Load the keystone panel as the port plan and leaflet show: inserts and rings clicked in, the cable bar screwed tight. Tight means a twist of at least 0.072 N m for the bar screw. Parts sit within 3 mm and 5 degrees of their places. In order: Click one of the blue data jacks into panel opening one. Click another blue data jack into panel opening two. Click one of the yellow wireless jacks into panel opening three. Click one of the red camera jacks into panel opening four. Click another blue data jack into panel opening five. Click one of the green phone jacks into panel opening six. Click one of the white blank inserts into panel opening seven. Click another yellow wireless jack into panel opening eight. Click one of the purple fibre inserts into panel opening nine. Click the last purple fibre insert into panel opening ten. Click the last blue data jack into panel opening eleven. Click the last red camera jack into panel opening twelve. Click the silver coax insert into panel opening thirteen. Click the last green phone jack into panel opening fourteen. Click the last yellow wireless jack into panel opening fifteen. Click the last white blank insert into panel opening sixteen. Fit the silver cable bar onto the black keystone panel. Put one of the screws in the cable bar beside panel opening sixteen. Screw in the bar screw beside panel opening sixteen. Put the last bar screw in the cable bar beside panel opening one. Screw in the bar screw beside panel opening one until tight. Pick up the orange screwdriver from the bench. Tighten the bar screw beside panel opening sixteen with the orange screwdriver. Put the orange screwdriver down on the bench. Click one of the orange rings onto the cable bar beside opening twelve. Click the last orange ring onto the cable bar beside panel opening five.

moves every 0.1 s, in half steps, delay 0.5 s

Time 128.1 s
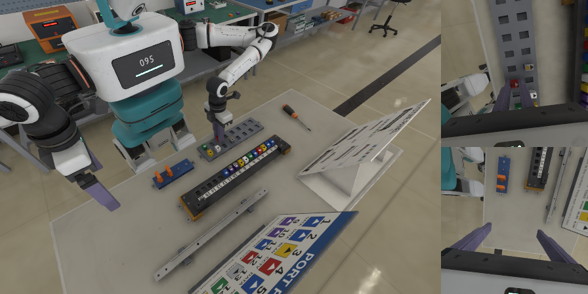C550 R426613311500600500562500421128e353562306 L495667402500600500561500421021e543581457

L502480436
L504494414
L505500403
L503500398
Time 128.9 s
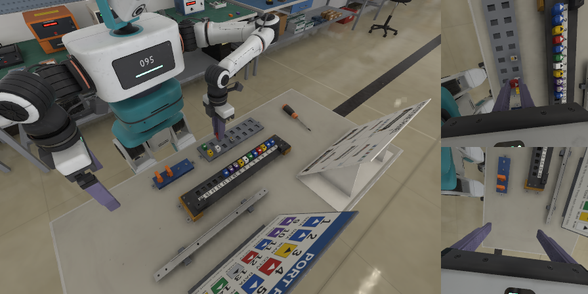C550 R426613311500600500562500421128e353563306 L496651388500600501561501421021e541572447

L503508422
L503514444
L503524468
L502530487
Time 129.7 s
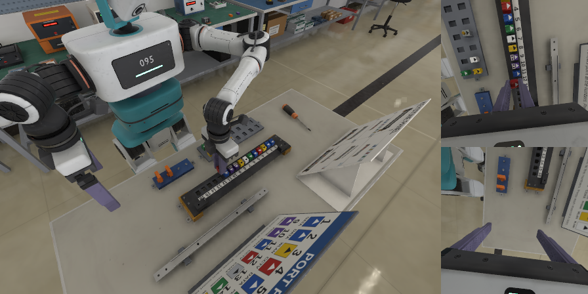C550 R426613311500600500562500421128e353562306 L497653349500600501561501421021e528574416

L500508500500498500500
L500518500
L500524500500498500500
L500522500
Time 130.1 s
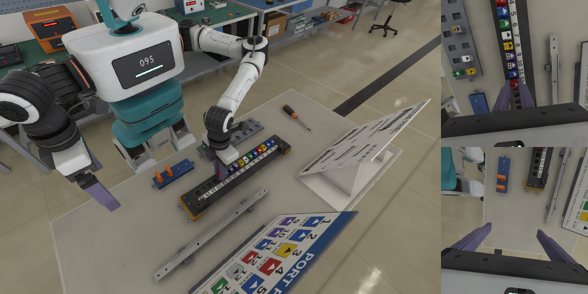C550 R426613311500600500562500421128e353563306 L498657347500600500561500421021e527577415

L500526500
L500530500
L500528500
L500520500
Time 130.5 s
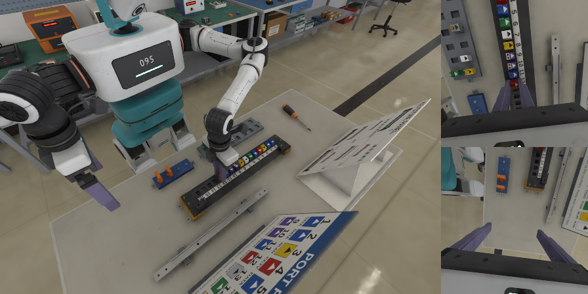C550 R426613311500600500562500421128e353563306 L498659347500600500562500421021e527578415

L500510500
L500498500
L500496500
hold
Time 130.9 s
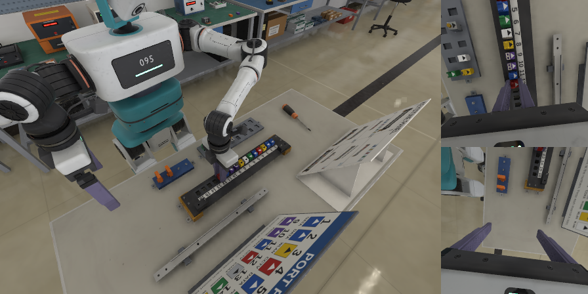C550 R426613311500600500562500421128e353562306 L498661347500600500562499422021e527579415

hold
hold
L500496500500500500511
hold
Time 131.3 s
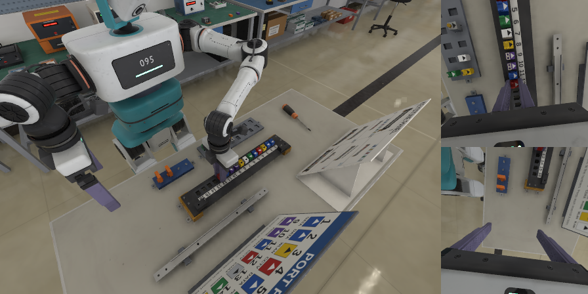C550 R426614311500600500562500421128e353563306 L498661347500600500562500422021e527579415

hold
hold
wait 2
L500498500
L500480500
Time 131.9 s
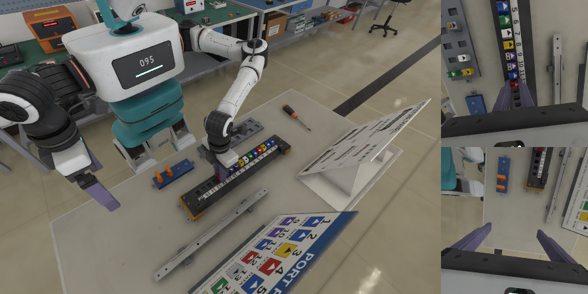C550 R426613311500600500562500421128e353563306 L498661347500600500562500422021e527579415

L501462504
L506456519
L509460537
L515476562
L520490583
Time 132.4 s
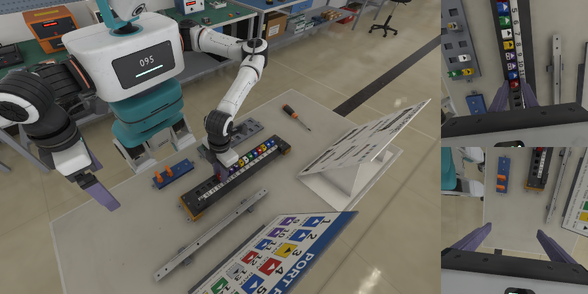C550 R426613311500600500562500421128e353563306 L498661347500600500562500422032e527579415

L524500596
L525500601e536492589
L525500604e530490594
L525502604
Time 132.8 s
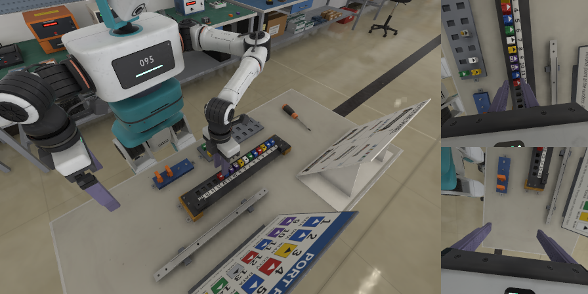C550 R426613311500600500562500421128e353563306 L499652351500600500562499422032e530574419

L524502599
L523506592
L518522572
L513536548
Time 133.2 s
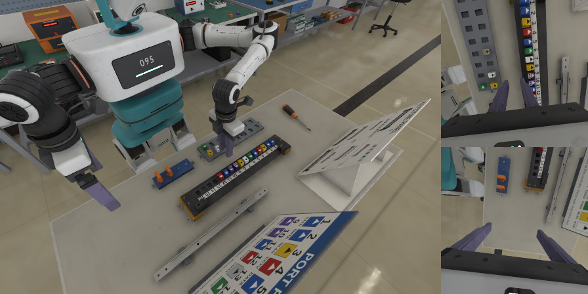C550 R426613311500600500562500421128e353563306 L504650371500600499562499422032e539572437

L506542522
L501538507
L499524501
L500508500
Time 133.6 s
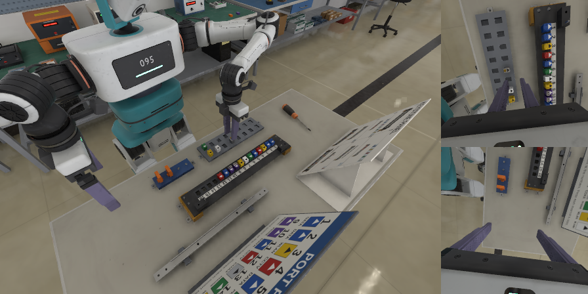C550 R426613311500600500562500421128e353563306 L509651393500600499562499422032e543572460

hold
hold
L500516500500502500500
L500534500
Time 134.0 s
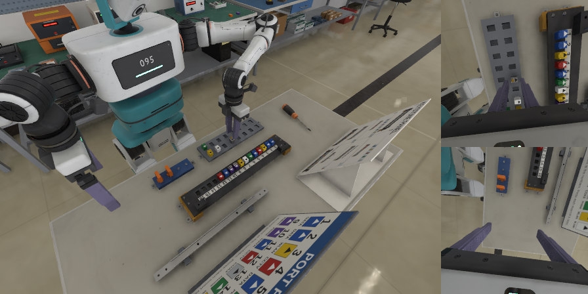C550 R426613311500600500562500421128e353563306 L510658399500600500562500422032e543576465

L499536499
L500528500e500504494
L500516500e500502497
Le500504500
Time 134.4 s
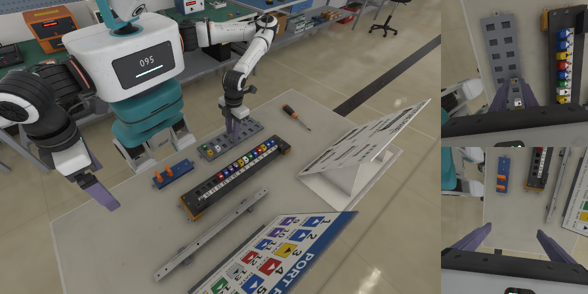C550 R426613311500600500562500421128e353563306 L510660399500600500562500422032e543577465

hold
L500500500500500500468
hold
hold
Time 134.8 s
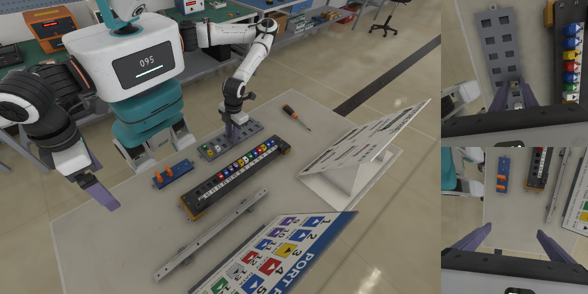C550 R426613311500600500562500421128e353563306 L510667399500600500561500421032e543579464

hold
hold
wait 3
L500496500
L500482500
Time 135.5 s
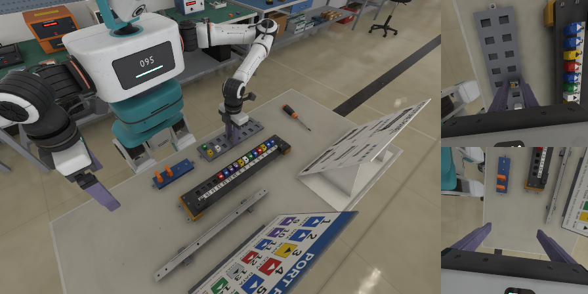C550 R426613311500600500562500421128e353563306 L510668399500600500561500421032e543580464

L500466500
L501446499
L499434496
L491442478
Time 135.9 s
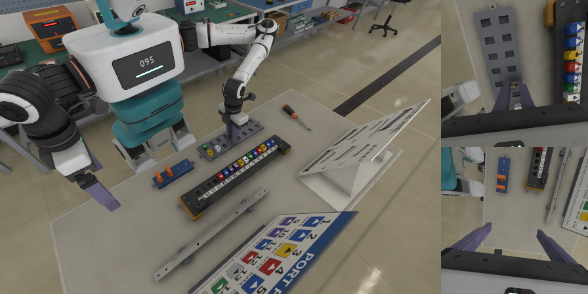C550 R426613311500600500562500421128e353563306 L510668399500600500561500421021e543580464

L486462457e499474453
L479482431e495482422
L473496412e488492401
L469502402
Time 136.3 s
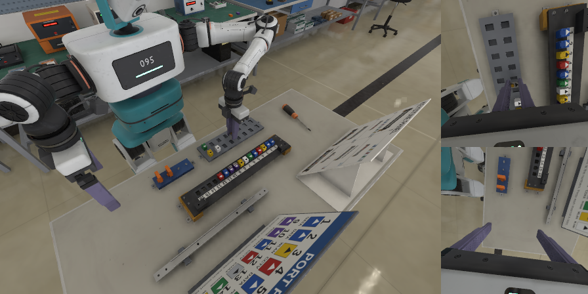C550 R426613311500600500562500421128e353563306 L510658399500600500561499421021e543577465

L469500399
L467500399
L468500397
L469500399
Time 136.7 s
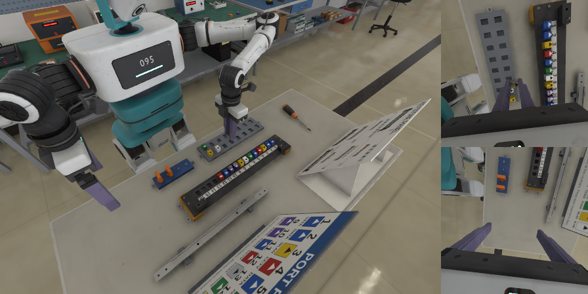C550 R426613311500600500562500421128e353563306 L506651387500600501561500421021e542572455

L471500403
L475506421
L482514441
L492524467
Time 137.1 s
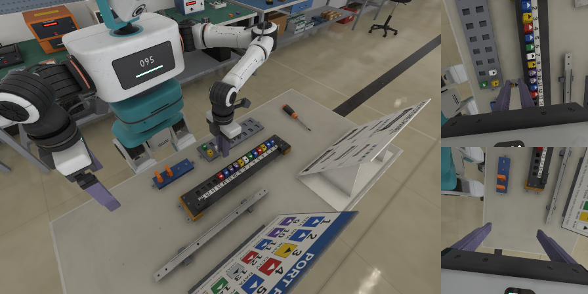C550 R426613311500600500562500421128e353563306 L499651365500600501561501421021e537572432

L499530487
L500522497
hold
hold
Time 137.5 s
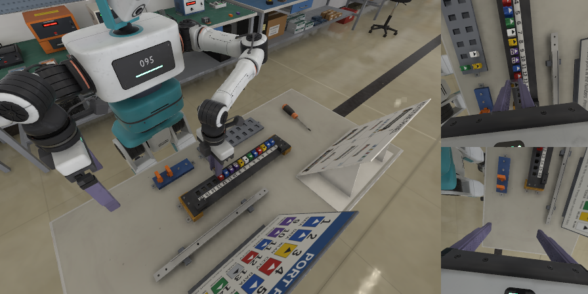C550 R426613311500600500562500421128e353563306 L493652346500600501561501421021e526574414

hold
L501510501
L501518501
L501522501
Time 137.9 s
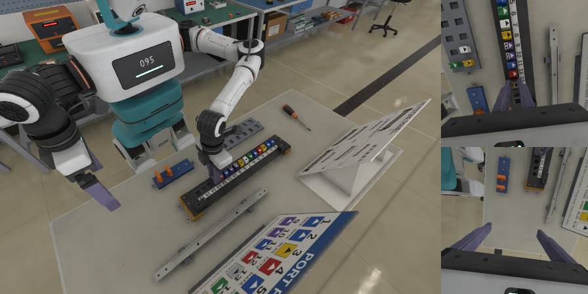C550 R426613311500600500562500421128e353563306 L493657343500600500561500421021e524578411

L500522500
L500524500
L500522500
L501524501
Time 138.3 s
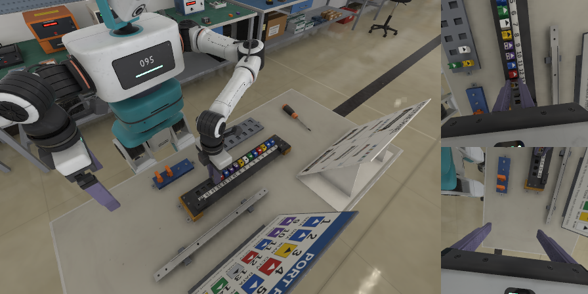C550 R426613311500600500562500421128e353563306 L493658343500600500561500421021e524578411

L501520501
L501510501
L501498501
L501494501
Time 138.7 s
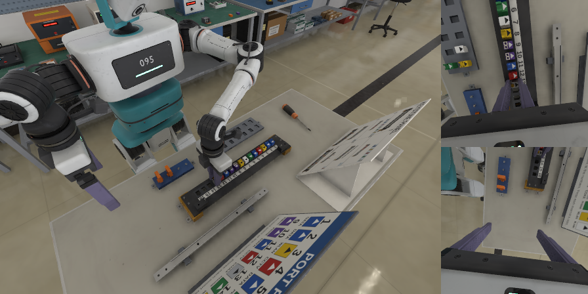C550 R426613311500600500562500421128e353563306 L493661343500600500561500421021e524580410

hold
hold
hold
L500500500500500500500
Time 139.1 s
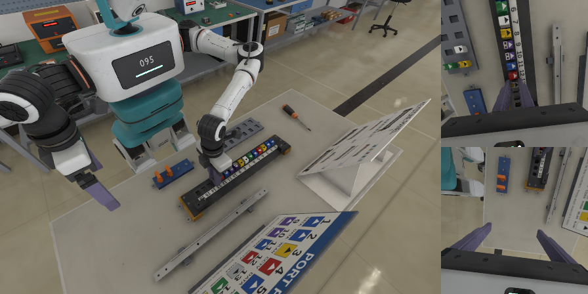C550 R426614311500600500562500421128e353563306 L493661343500600500561500421021e524580411

hold
hold
hold
L500500500500500500511
hold
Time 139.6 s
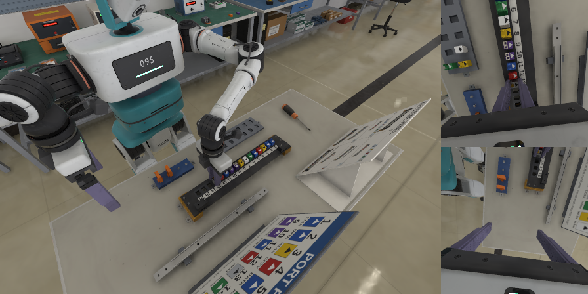C550 R426613311500600500562500421128e353563306 L493661343500600500561500421021e524580411

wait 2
R501500501500500500460 L500498500
R509506513500500500460 L500480500
R519512531500500500460 L501456501
R535520552 L507438507
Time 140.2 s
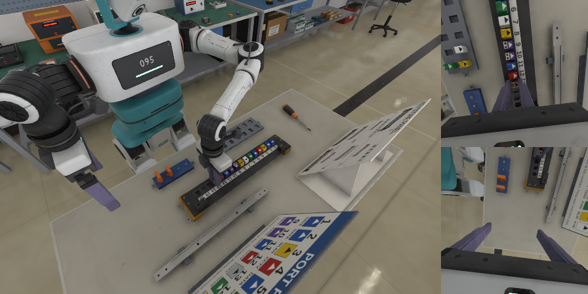C550 R426613311500600500562500421128e353563306 L493661343500600500561500421021e524580411

R548530570500500500460 L515432516
R556534579500500500460 L533448537
R556534581501500499460e577476493 L550468563
R557534583501500499460 L563478578
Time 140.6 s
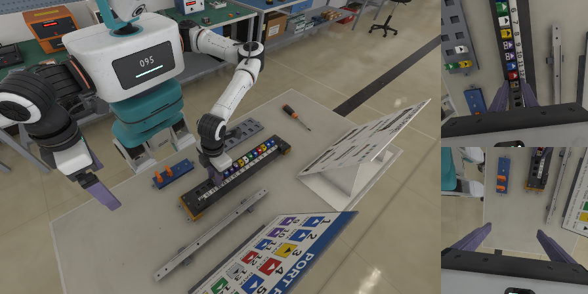C550 R427614312500600500562500421128e354563306 L493659343500600500561500421032e524579411

R559534584501500499460 L569482584
R560534583501500499469 L570484585
R559534582 L569482584503498500500
R557534583e602490522 L569482584
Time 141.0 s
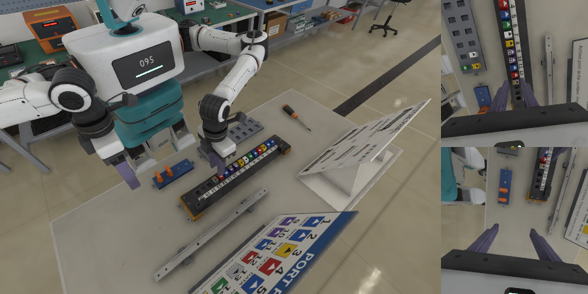C550 R436620326499600499561500421088e366559303 L496646348500600499561499421032e528572416

R557534583 L570482585e518494596
R559534582 L570482585e511494597
R559536582 L570482585e504496595
R557536580 L568484586
